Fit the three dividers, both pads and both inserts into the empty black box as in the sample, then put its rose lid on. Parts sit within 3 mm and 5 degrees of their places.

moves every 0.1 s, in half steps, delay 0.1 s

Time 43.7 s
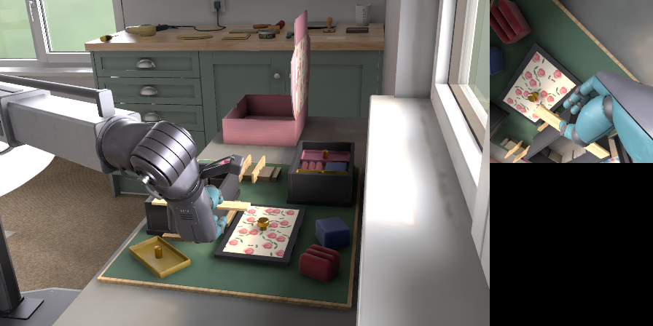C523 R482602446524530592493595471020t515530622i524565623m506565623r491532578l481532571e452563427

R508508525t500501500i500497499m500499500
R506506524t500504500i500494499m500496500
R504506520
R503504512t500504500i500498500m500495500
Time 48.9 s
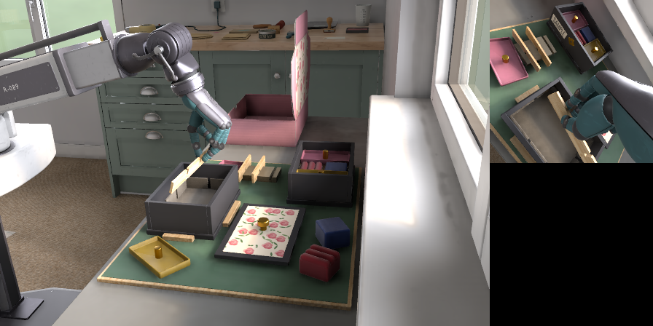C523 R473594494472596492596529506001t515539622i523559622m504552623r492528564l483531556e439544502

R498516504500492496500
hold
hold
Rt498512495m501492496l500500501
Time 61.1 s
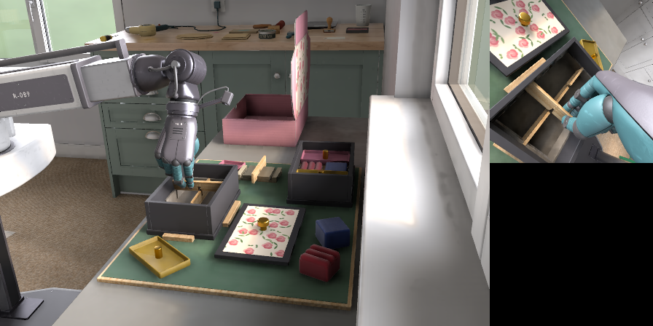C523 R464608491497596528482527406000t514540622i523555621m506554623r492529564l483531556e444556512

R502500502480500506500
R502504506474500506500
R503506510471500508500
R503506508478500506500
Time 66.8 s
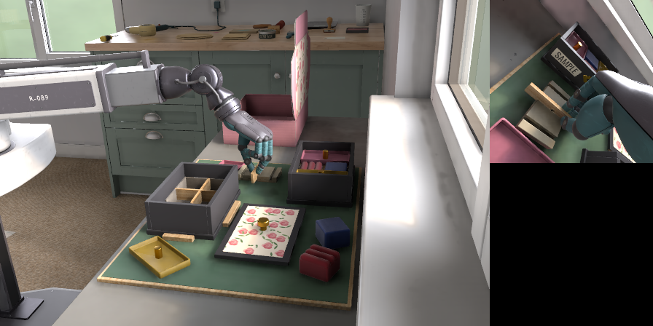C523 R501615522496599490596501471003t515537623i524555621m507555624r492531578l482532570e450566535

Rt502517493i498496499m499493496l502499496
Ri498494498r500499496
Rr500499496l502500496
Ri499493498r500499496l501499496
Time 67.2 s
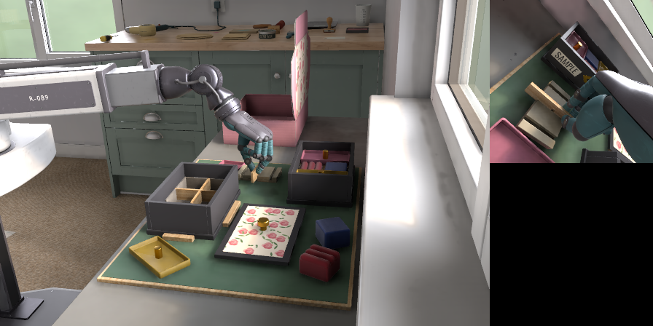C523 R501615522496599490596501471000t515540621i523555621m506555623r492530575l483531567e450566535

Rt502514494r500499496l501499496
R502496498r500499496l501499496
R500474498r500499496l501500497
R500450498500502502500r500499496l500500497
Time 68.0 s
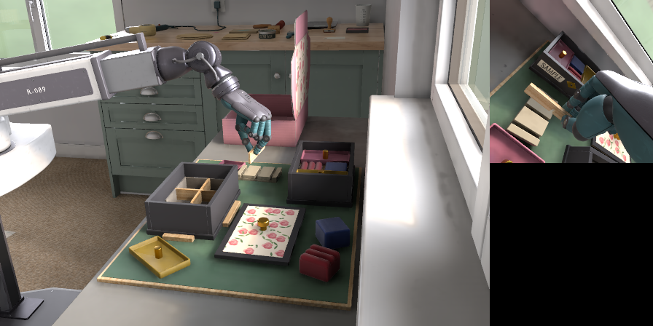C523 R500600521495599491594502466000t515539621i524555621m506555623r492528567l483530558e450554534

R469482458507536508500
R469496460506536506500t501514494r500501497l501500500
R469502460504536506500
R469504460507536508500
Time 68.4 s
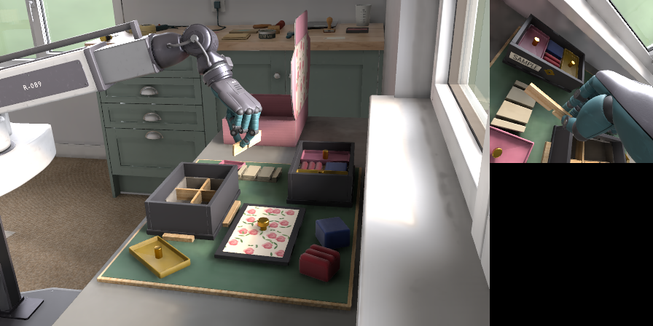C523 R493595513489599497582508443000t515539621i524555621m506555623r492528565l483531557e449548531

R469504458506536506500
R469502460506536506500
R469502460506536506500
R469504458508536503500
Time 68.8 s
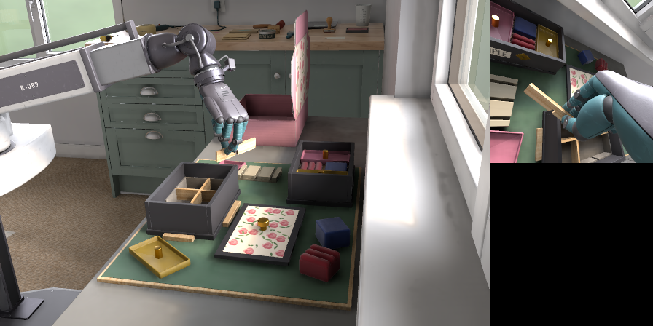C523 R485595505485599506563514424000t515539621i524554621m506555623r493529564l483531556e448547525

R469504460508536503500
R467502460508536503500
R467502460508534503500
R467504458508534503500
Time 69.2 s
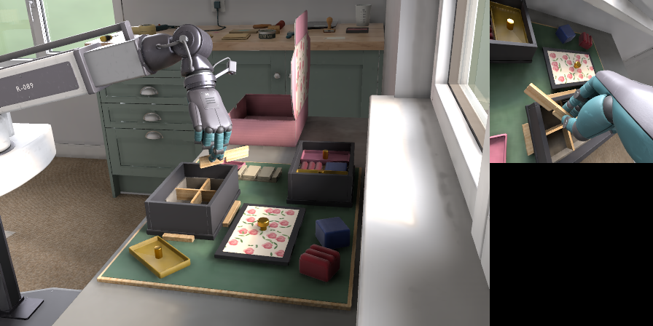C523 R478596497487598516539520410000t515539621i524554621m506555623r493529564l483531556e447547518

R467504460508536501500
R467504460508536501500
R467502460508536501500
R467502460508536499500
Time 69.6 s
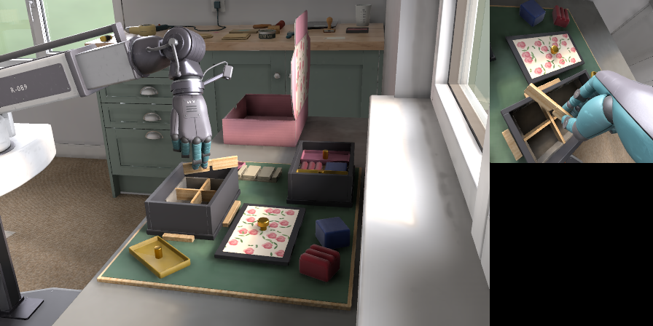C523 R471597488492596526514527405000t515539621i524554621m506555623r493529564l483531556e444546509

R467502460508534499500
R469504462506532500500
R476502470506528500500
R482502479504520500500
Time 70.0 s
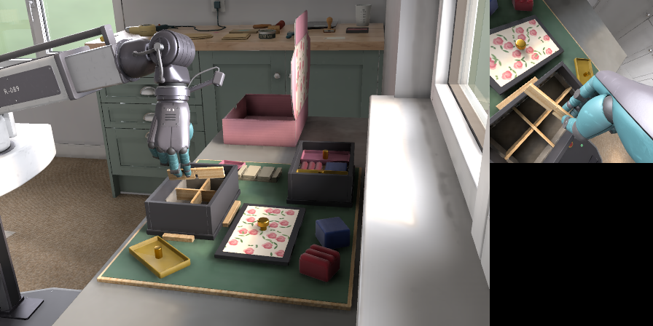C523 R464597480500595533489532406000t515539621i524554621m506555623r493529564l483531556e441546500

R491502489502510500500
hold
hold
hold
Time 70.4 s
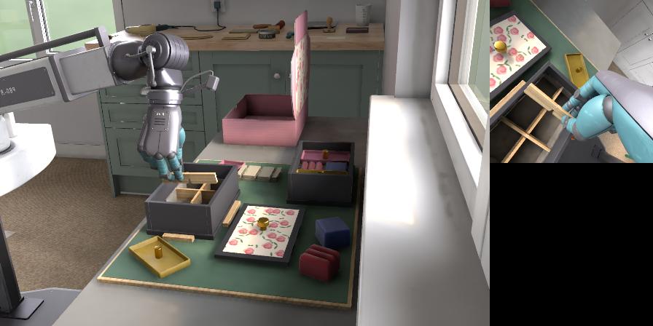C523 R461597478504594535480535408000t515539621i524554621m506555623r493529564l483531556e439546497

R500504498498502500500
R500508498498504498500
R500510498
R500508498
R500508500
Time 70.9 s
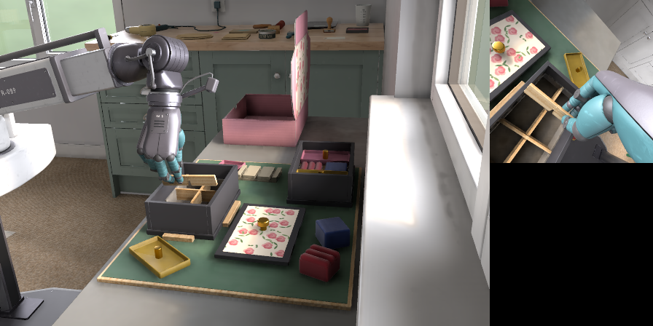C523 R461599478505594534479534408000t515539621i524554621m506555623r493529564l483531556e438548498

R498508500
R500510500500500502500
R504512498500500506500
R506518498503500510500
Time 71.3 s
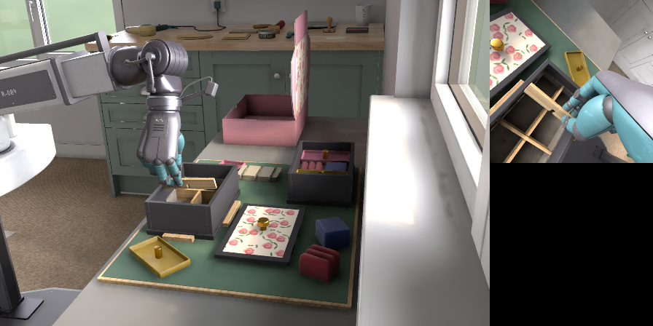C523 R460601478505594534479534408000t515539621i524554621m506555623r493529564l483531556e438549498

R506522498503500510500
R504522498
R502520500500500504500
R500514498
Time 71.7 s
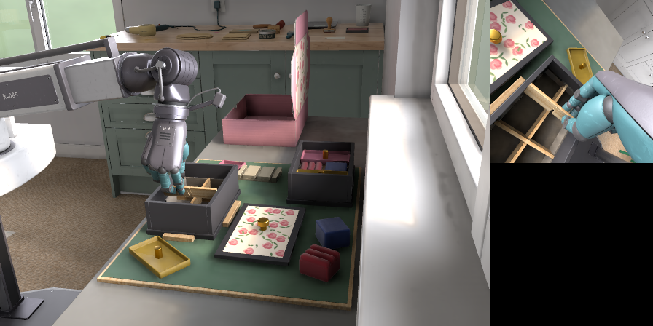C523 R461605477499594535477534409000t515539621i524554621m506555623r493529564l483531556e442553497

R500510498500500500500
R500508496498500500500
R500504494496500500500
R502502496488500503500
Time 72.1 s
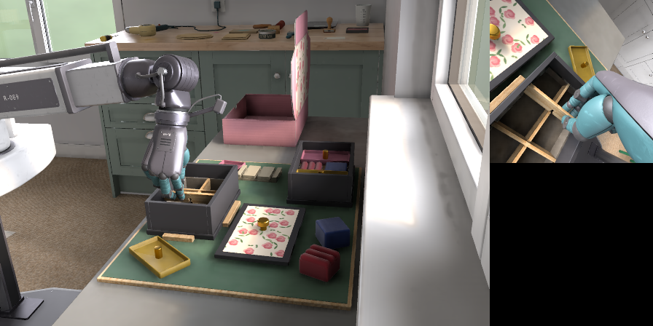C523 R461608477498594534476533409000t515539621i524554621m506555623r493529564l483531556e442555497

R502500500482500503500
R502500502480500504500
R502502504478500506500
R503504508475500508500
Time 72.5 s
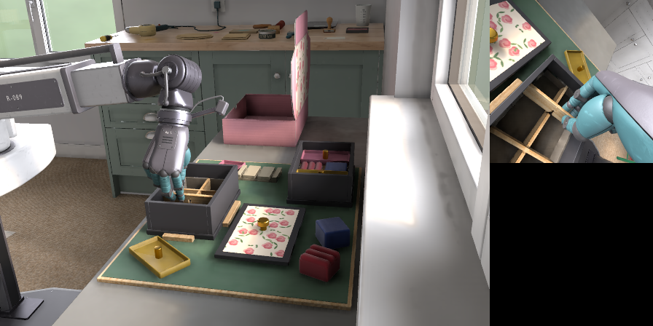C523 R461608477496597524476522405000t515539621i524554621m506555623r493529564l483531556e443556501

R503506512471500508500
R503504508480500506500
hold
hold
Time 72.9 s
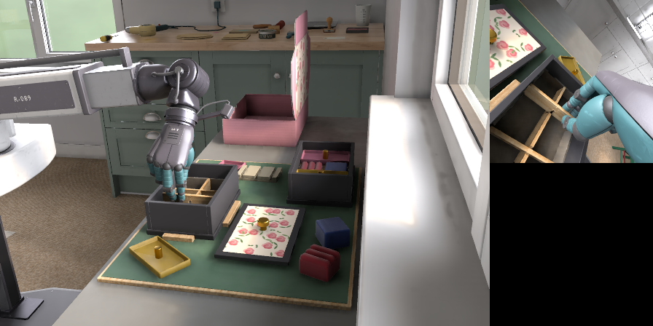C523 R461608478491599506475504403000t515539621i524554621m506555623r493529564l483531556e445560510

R502508502494500500500
R502516506490500503500t501510496i499495498m500495497
R502524504492500503500t500503499i500498499m500498499r500500499
R502526502t500499500i500501500m500501500r500499500l501500500
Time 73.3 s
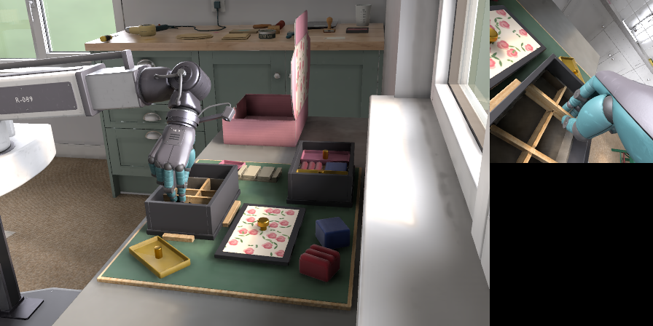C523 R461610478490600502475500403000t515539621i524554621m506555623r493529564l483531556e446562513

R500516500r499500500l499500500
Ri500501500m500501500r500501500l499500500
Rt500499500i500501500m500501500r500501500l500500501
R502496500t500497500i500503501m500503500l501500500
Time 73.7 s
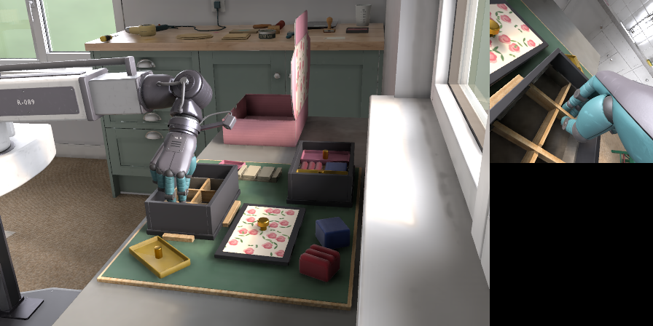C523 R461613479490600500475498403004t514537622i524556621m506556623r492529564l482531556e446565514

R502476498t500496500i500504501m500504500
R506452498i500504501m500504500r500500503l500500502
R519436492500496498500t500499500r499500503l500500508
R535432485500494496500i500502500m500502500r499499507l500500506
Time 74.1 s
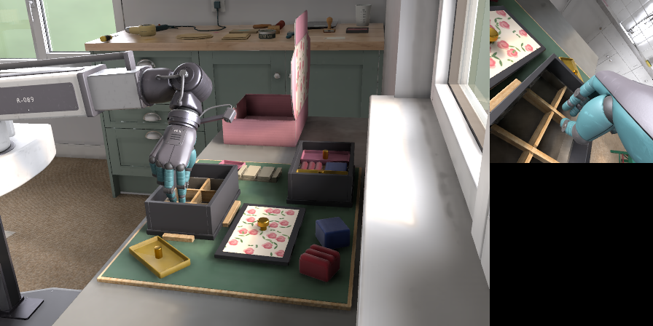C523 R462608479490600501475498403011t514534622i524560622m506560623r493529565l483531557e446561513

R550450478500490496500t501496500i500505500m500505500r499499506l500501509
R562476473500488496500t501493500i500508500m500508500r500500505
R570494470500488494500t500490500i500512500m500510500r500501503l500501505
R572502468499486492500t500489500i500511500m500510500r500501502l500501505
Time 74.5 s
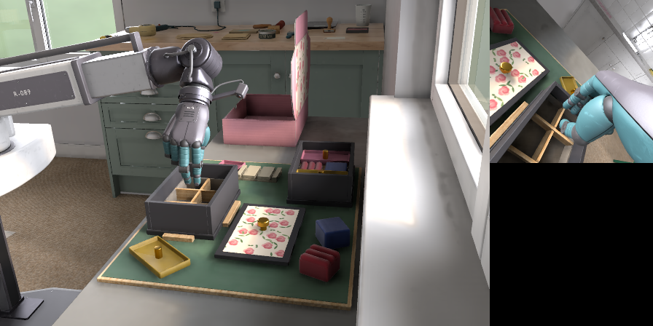C523 R472597474493600500482499402020t515530622i524565623m506565623r492529574l482531566e454552510

R570510468499486492500t500488500i500511500m500511500r500501502l500501502
R572514468500486494500t500488500i500510500m500511500l500501502
R572514470500486494500t500489500i500510500m500511500r499501501l500501502
R572514470499486492500i500507500
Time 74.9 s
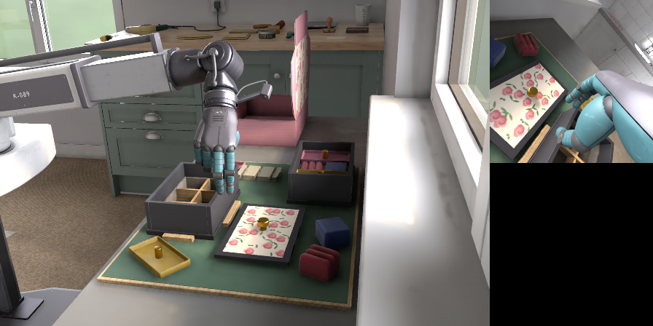C523 R488599468497600499492499400047t515517622i524579623m506579623r492530577l482532569e464553504

R572514468499486492500t500496500
R572516468499486492500
R572516468499486492500
R572514468501486492500
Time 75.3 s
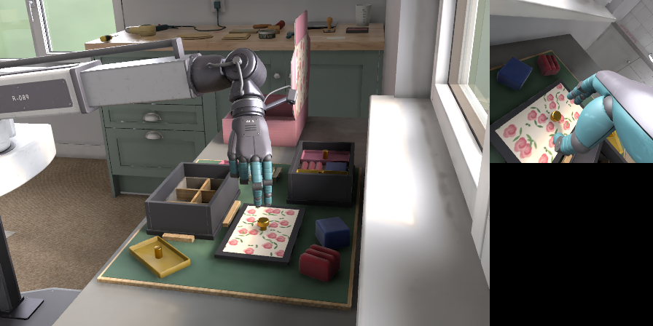C523 R504602461502600499502499400061t515510622i524586623m506586623r491531578l482532570e475555498

R572514470501486492500
R570514470499486492500
R564514473499488492500
R558512475502488494500
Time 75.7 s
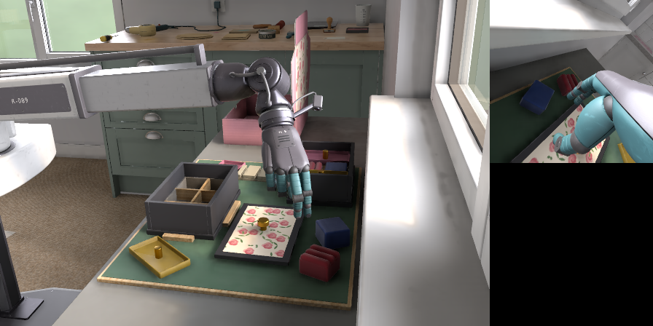C523 R519604455506600500513499401062t515509622i524586623m506586623r491531578l482532570e486557491

R548510478502490496500
R537508483500494496500
R519504490500496496500
hold
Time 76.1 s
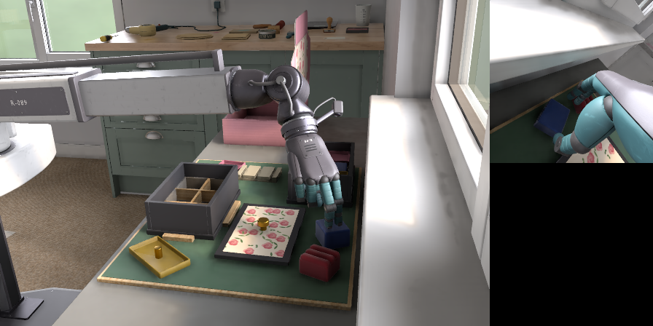C523 R530607450509600502520500402062t515509622i524586623m506586623r491531578l482532570e493559486

hold
hold
hold
hold
R500514498
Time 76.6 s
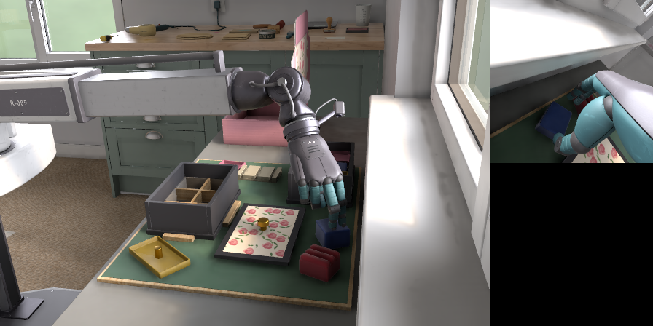C523 R531607450510599502521500402062t515509622i524586623m506586623r491531578l482532570e493560485

R500528498500502500500t500501500i500499500m500498500
R500532498t500504500i500496500m500495500
R500528500t500504500i500496500
R500516500t500504500i500496500m500495500
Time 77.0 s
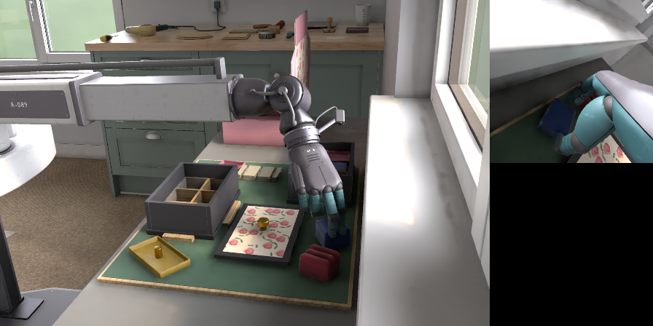C523 R531612450510599502520500402059t515511622i524584623m506584623r491531578l482532570e494564485

Ri500496500m500495500
Rt500502500i500496500m500495500
Rt500497500i500496500m501500500
Ri500499500m500501500
